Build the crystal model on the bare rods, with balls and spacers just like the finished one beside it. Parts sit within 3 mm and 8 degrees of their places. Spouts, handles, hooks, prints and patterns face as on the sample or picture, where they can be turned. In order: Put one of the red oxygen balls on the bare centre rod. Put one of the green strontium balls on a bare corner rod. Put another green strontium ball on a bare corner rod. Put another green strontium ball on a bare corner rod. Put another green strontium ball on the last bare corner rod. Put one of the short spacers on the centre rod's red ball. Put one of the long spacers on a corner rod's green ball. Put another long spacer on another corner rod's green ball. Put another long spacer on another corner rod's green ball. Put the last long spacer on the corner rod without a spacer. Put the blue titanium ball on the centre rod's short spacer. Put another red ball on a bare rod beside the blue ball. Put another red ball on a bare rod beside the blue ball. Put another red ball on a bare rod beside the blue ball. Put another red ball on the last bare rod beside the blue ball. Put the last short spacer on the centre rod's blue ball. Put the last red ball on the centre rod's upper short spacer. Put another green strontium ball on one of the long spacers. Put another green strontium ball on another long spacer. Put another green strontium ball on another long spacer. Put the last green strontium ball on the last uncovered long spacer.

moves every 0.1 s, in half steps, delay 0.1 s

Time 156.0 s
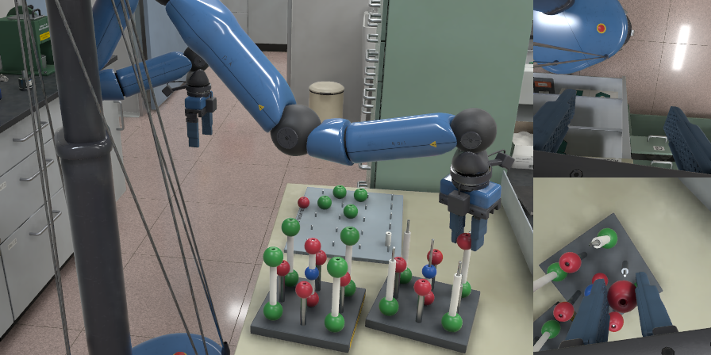C523 R594642506512599511568500426030e515594532 L455650668500600500527500596094e379603645

R500560500
R500546500
R500530500
R498522500
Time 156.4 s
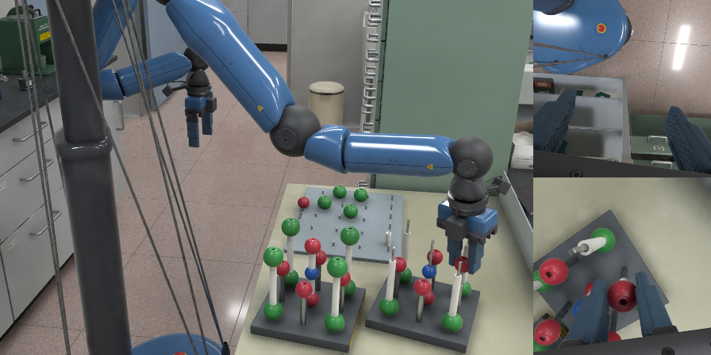C523 R594654506512599511568500426030e514594532 L455650668500600500527500596094e379603645

R498520500
R500522500
R500520500
R500518500500500500511
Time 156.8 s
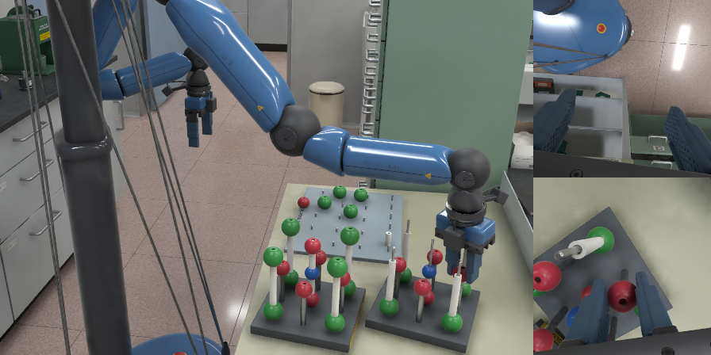C523 R594659506512599511568500426030e514594532 L455650668500600500527500596094e379603645

R500510500
R500502500
hold
hold
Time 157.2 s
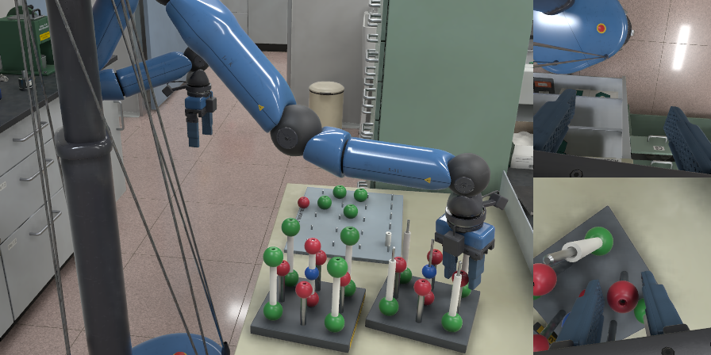C523 R594661506512599511568500426041e515594532 L455650668500600500527500596094e379603645

R500500500
hold
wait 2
R500486500
R500470502
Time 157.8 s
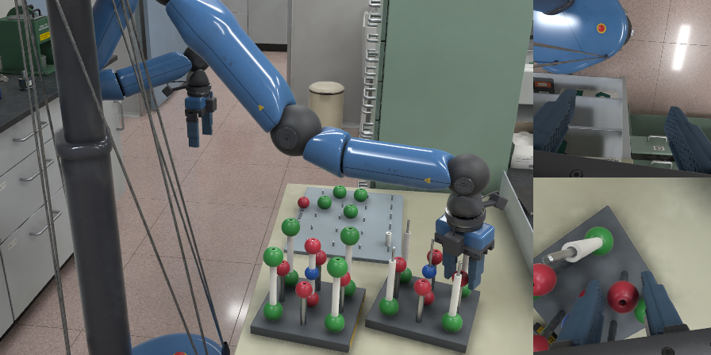C523 R594661506512599511568500426041e515594532 L455650668500600500527500596094e379603645

R500448502
R499428506
R493420519502498499500
R488426534502496499500
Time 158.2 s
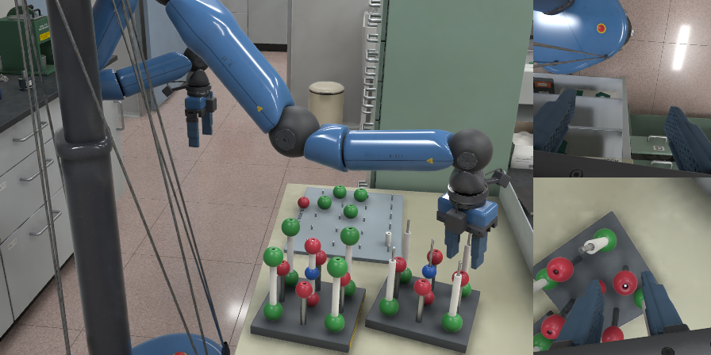C523 R594648507512599511568500426041e514595532 L455650668500600500527500596094e379603645

R484448552502496499500
R479472569502496499500
R474500584503496497500
R472522594505494497500
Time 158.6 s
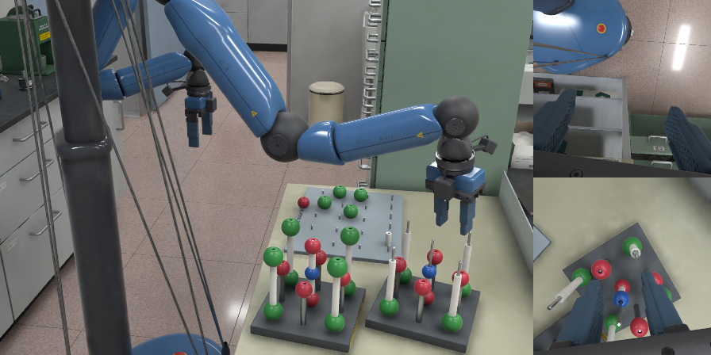C523 R590638520514598513570499428041e510599537 L455650668500600500527500596094e379603645

R472538594505494497500
R472546590505494497500
R473552588505494497500
R473556586505494497482
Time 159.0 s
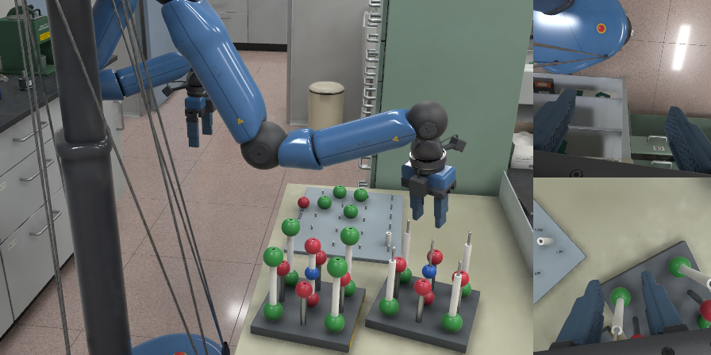C523 R584647540516597516573500432041e500607547 L455650668500600500527500596094e379603645

R473556586505496497500
R473554586505496497500
R474552582503496497500
R475550578503496497500
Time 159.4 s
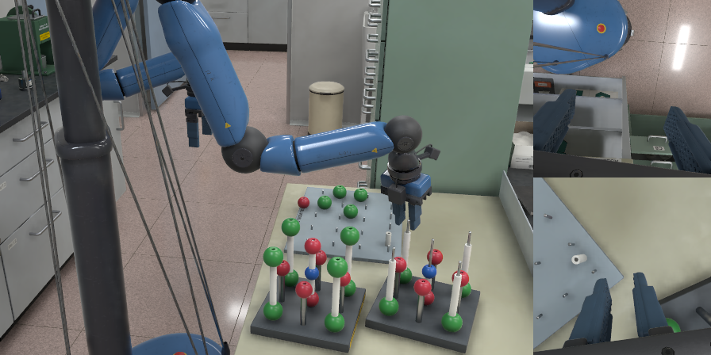C523 R578659560517597520575500434023e490612554 L455650668500600500527500596094e379603645

R478542567502496499500
R484534552502498499500
R490524535502498499500
R493514519
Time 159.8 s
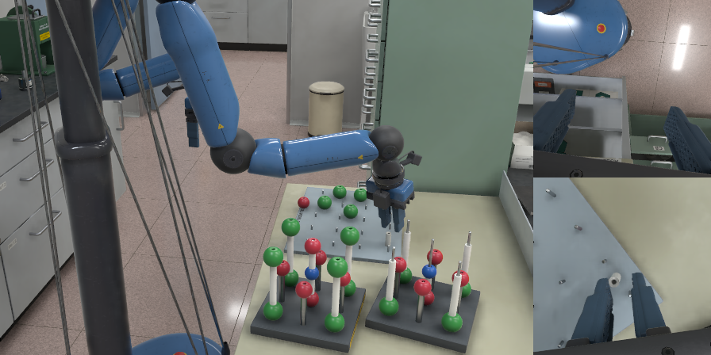C523 R574668573518596521577500436023e484614557 L455650668500600500527500596094e379603645

R498504510
hold
hold
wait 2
R499510498
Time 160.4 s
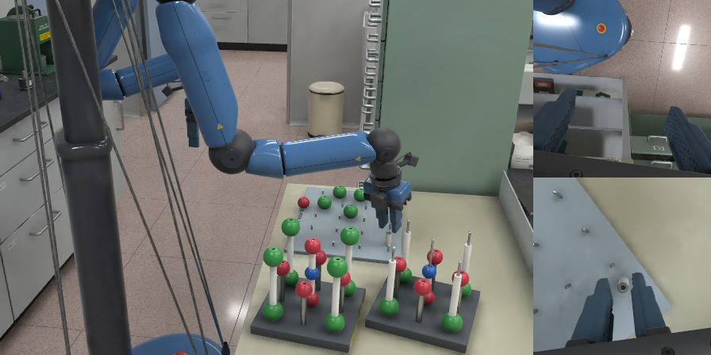C523 R573669575518596522577500436023e483615558 L455650668500600500527500596094e379603645

R497524497
R497534497
R500536500
R500526500
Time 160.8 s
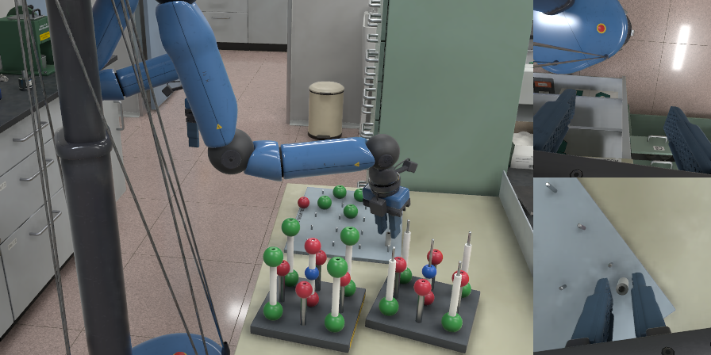C523 R573674575518596522577500436023e482615558 L455650668500600500527500596094e379603645

R500512500
hold
hold
R500500500500500500486
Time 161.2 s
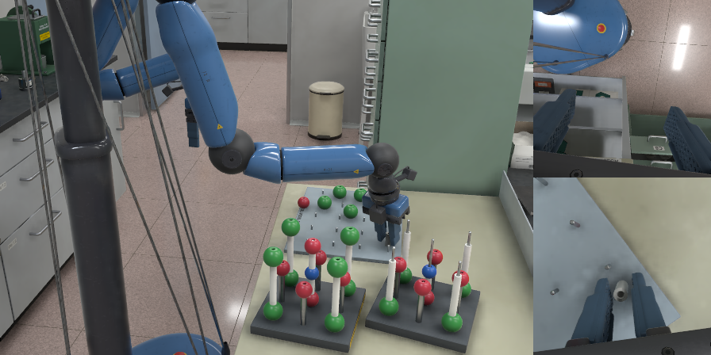C523 R573678575518596522577500436023e483615558 L455650668500600500527500596094e379603645

hold
hold
hold
hold
hold
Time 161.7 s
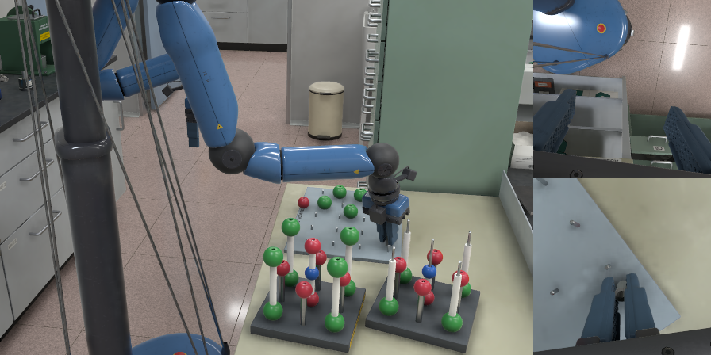C523 R573678575518596522577500436012e483615558 L455650668500600500527500596094e379603645

R500500500500500500497
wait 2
R500488500
R498470500
R499446498
R499424494
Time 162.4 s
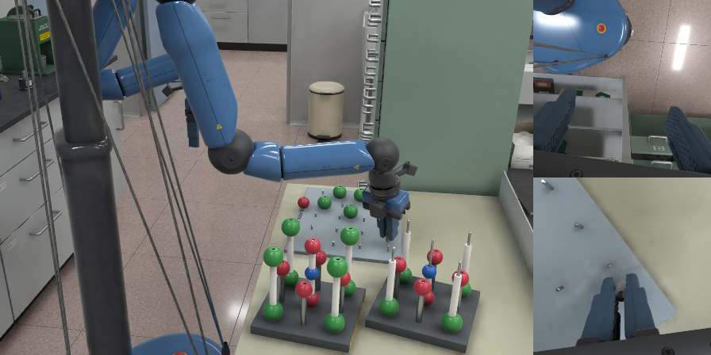C523 R573673575518596522577500436012e482615558 L455650668500600500527500596094e379603645

R501408486
R503400478
R504402464
R508410448
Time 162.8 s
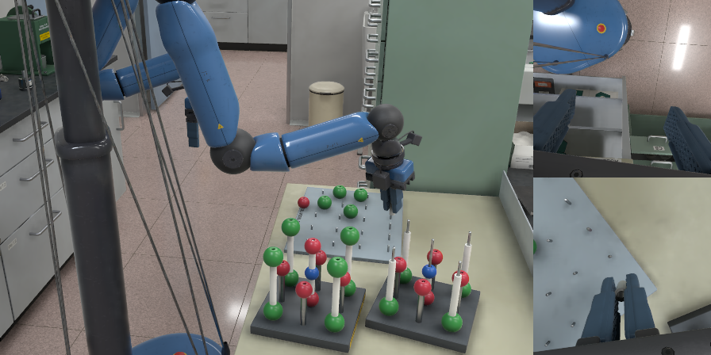C523 R573653571519596522577499436012e484614557 L455650668500600500527500596094e379603645

R508426430
R510442416
R511462404
R512478398
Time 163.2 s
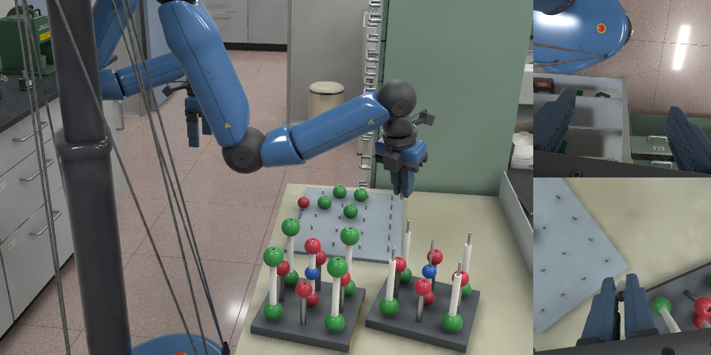C523 R575638554519596522577500436012e490612553 L455650668500600500527500596094e379603645

R512490396
R512498396
R512500398
R513500402
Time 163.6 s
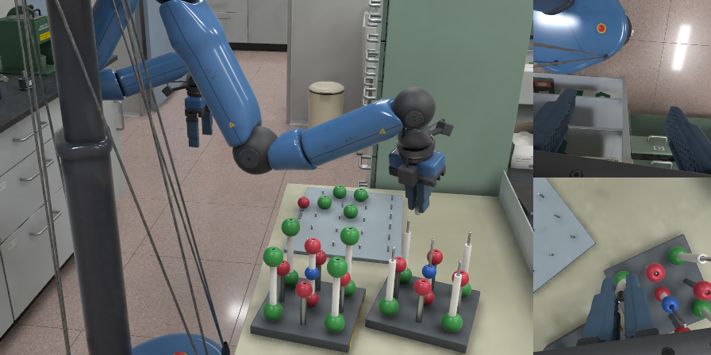C523 R578636531518596522577500436012e496609544 L455650668500600500527500596094e379603645

R510500416
R507500434
R504500456
R502500476
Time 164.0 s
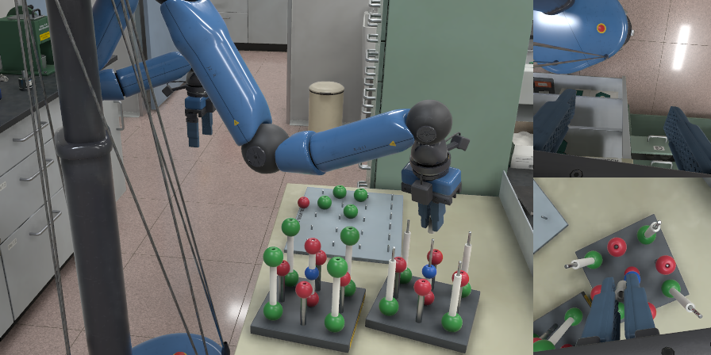C523 R580636514518596522577500436012e501605536 L455650668500600500527500596094e379603645

R502498490
hold
R500500500
hold
hold
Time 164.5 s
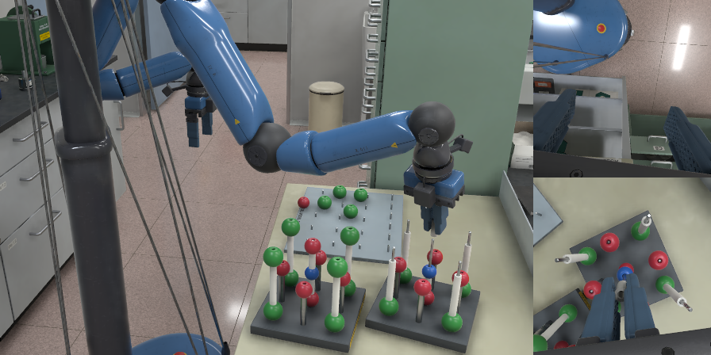C523 R580636512518596522577500436012e502604534 L455650668500600500527500596094e379603645

R498506500
R498512500
R498514500
R500514500
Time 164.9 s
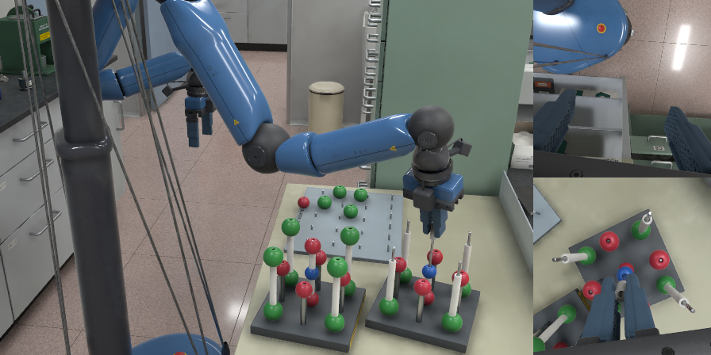C523 R580638512518596522577500436012e501604534 L455650668500600500527500596094e379603645

R500520500
R500530500
R500544500
R500552500
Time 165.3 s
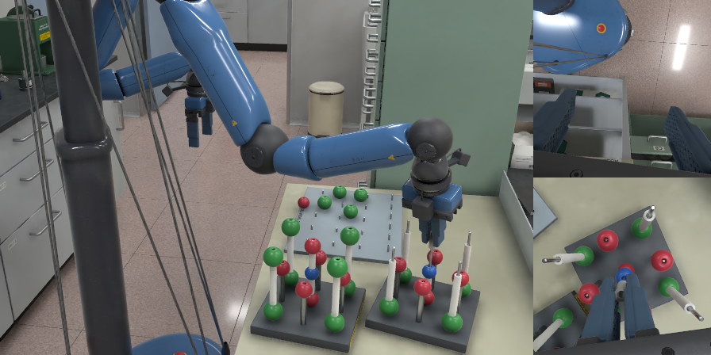C523 R580644511518596522577500436012e500605535 L455650668500600500527500596094e379603645

R498546501
R500532500500500500511
R500516500
R500504500
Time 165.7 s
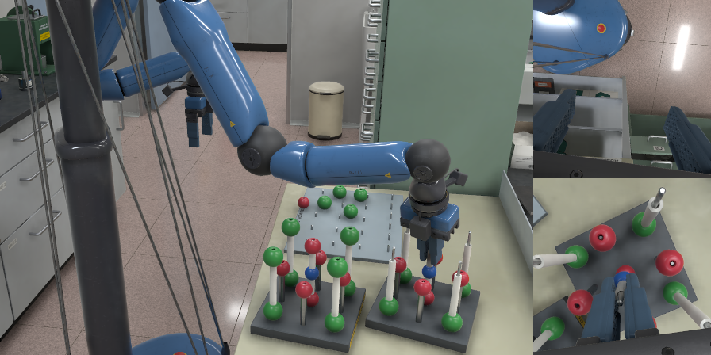C523 R580653512518596522577500436012e499606535 L455650668500600500527500596094e379603645

hold
hold
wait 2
R500486500
R500470500
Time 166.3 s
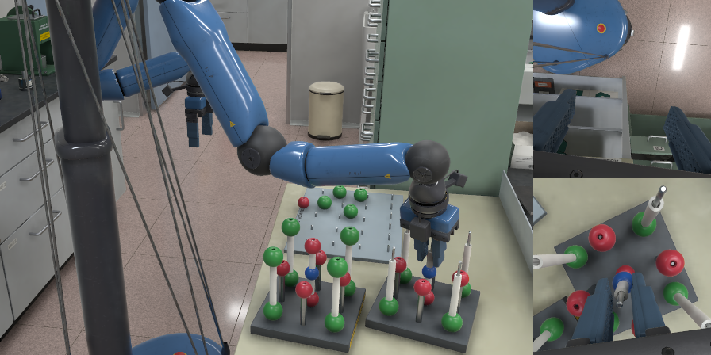C523 R580653512518596522577500436023e499606535 L455650668500600500527500596094e379603645

R500446502500502498500
R497426505503502497500
R492422517505502495500
R484432531507502496500
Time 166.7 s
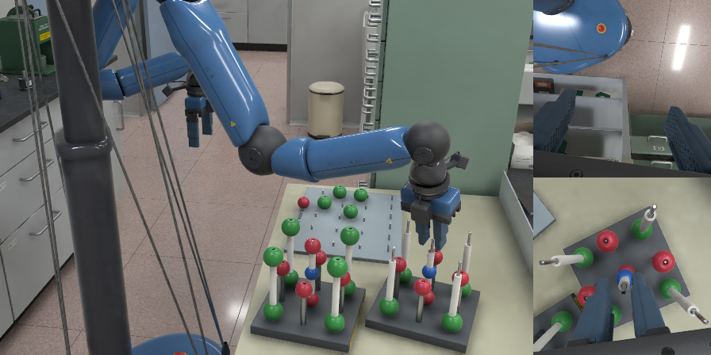C523 R579642512520595522577499436023e499605535 L455650668500600500527500596094e379603645

R473458555
R464480576504500499500
R458504589
R455522594500498502500
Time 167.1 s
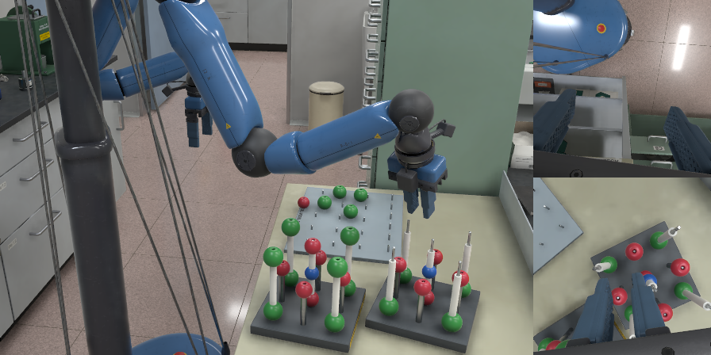C523 R574631523522594526576500435023e495609539 L455650668500600500527500596094e379603645

R455532594497496503500
R456536590495494503500
R454538590495494505500
R454538590495494505500
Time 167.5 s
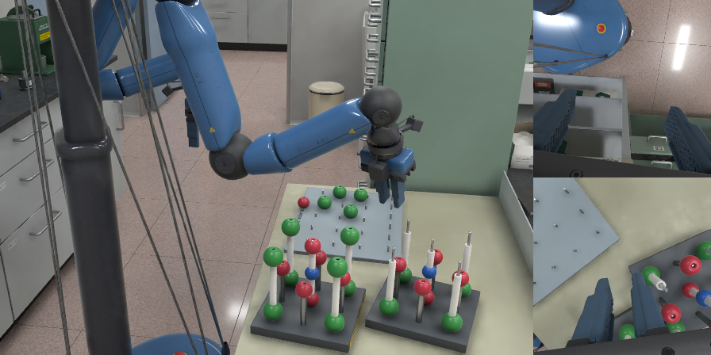C523 R564638544520595524578499437023e482614550 L455650668500600500527500596094e379603645

R456538590495494505500
R456538590495494505500
R456538590495494505500
R456538590495494505518
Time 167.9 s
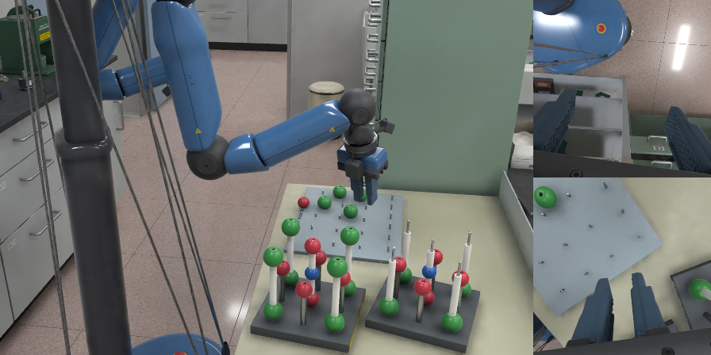C523 R554646564516597520580499440023e470617556 L455650668500600500527500596094e379603645

R456538590495494505500
R456538588497496503500
R456538588497496503500
R456538590497496503500
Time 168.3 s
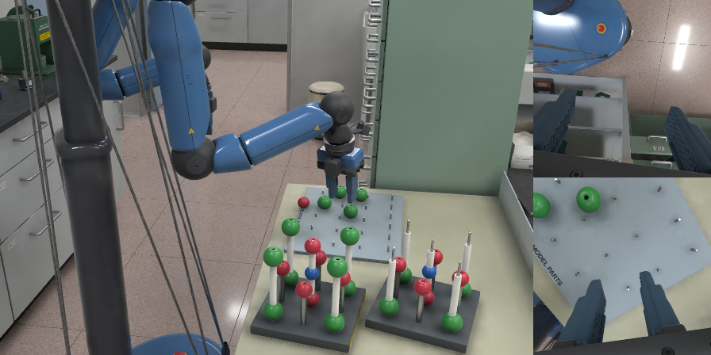C523 R544655584512598516583499444041e462618557 L455650668500600500527500596094e379603645

R456538590500496502500
R456536590500496502500
R456536588
R459534585500498502500
